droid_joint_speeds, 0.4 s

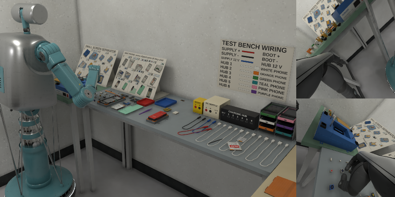R joints 18 37 -24 124 48 -76 -11, 406 -161 843, 1 -1 -100, 61 79 0, 5, tips 18 32 106, 18 62 108, 6 43 74. L joints -66 -9 23 129 60 -29 -56, 80 305 720, 0 0 -100, -100 -1 0, 96, tips 15 12 123, 21 -106 124, 4 -106 125. Torso joints 295. Base. Camera -778 -1741 1543, 69 63 -36, 67 -74 -1

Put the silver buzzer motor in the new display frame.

[-0.02, 0.00, -0.10, 0.00, 0.06, 0.04, -0.18, 0.94, 0.000, 0.000, 0.000, 0.000, 0.000, 0.000, 0.000, 0.000, 0.000, 0.00, 0.00, 0.00, 0.00, 0.00, 0.00, 0.00, 0.00, 0.000, 0.000, 0.000, 0.000, 0.000, 0.000, 0.000, 0.000, 0.000, 0.000, 0.000, 0.000, 0.000]
